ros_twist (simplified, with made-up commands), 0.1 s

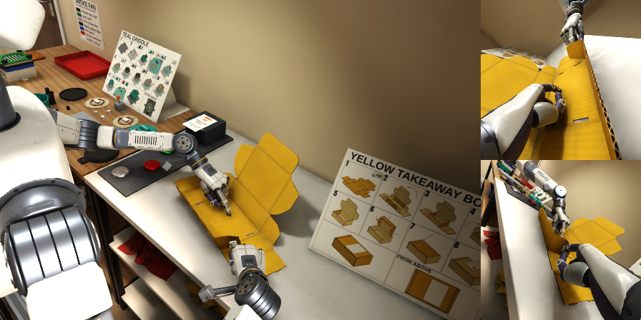R 440 -165 811, 21 35 -91, 46 79 41, 0, tips 32 78 95, 29 108 122, 5 40 64, -10 38 59, -22 38 54. L 528 76 793, 7 -26 -96, -26 93 -27, 0, tips 33 -78 95, 29 -110 121, 5 -40 64, -10 -38 59, -22 -38 55. Base. Camera 72 -609 1575, 50 64 -59, 81 -58 6

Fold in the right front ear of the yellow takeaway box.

right_twist: {linear: {x: 0.030, y: 0.122, z: -0.007}, angular: {x: -0.01, y: -0.01, z: 0.37}}
right_gripper: {position: 0.000}
right_thumb: {thumb_x: 0.000, thumb_y: 0.000, thumb_z: 0.000}
right_index: {index_x: 0.000, index_y: 0.000, index_z: 0.000}
right_middle: {middle_x: 0.000, middle_y: 0.000, middle_z: 0.000}
right_ring: {ring_x: 0.000, ring_y: 0.000, ring_z: 0.000}
right_little: {little_x: 0.000, little_y: 0.000, little_z: 0.000}
left_twist: {linear: {x: 0.000, y: 0.000, z: 0.000}, angular: {x: 0.00, y: 0.00, z: 0.00}}
left_gripper: {position: 0.000}
left_thumb: {thumb_x: 0.000, thumb_y: 0.000, thumb_z: 0.000}
left_index: {index_x: 0.000, index_y: 0.000, index_z: 0.000}
left_middle: {middle_x: 0.000, middle_y: 0.000, middle_z: 0.000}
left_ring: {ring_x: 0.000, ring_y: 0.000, ring_z: 0.000}
left_little: {little_x: 0.000, little_y: 0.000, little_z: 0.000}
cmd_vel: {linear: {x: 0.000, y: 0.000}, angular: {z: 0.00}}
